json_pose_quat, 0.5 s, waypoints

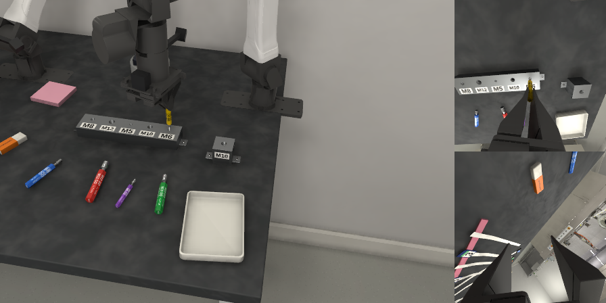R 292 -302 106, 75 3 -66, 43 74 53, 75. L 238 117 89, 3 0 -100, 28 96 1, 8. Camera 916 328 585, -74 -9 -66, -16 99 4
{"right": {"position": [0.292, -0.302, 0.106], "rotation": [0.381, 0.324, 0.850, 0.164], "gripper": 0.075}, "left": {"position": [0.238, 0.117, 0.089], "rotation": [0.013, 0.142, 0.990, 0.003], "gripper": 0.008}}

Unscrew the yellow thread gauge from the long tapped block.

{"left": {"position": [0.239, 0.114, 0.089], "rotation": [0.010, -0.400, 0.916, 0.003], "gripper": 0.003}}
